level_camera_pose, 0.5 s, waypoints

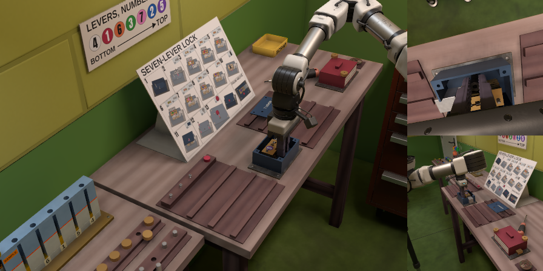R 190 850 1083, 1 100 0, -54 0 -84, 14. Base. Camera 882, -2 59 81, 100 4 0
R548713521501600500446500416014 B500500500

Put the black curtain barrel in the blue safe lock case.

R548712521500600499445499416026
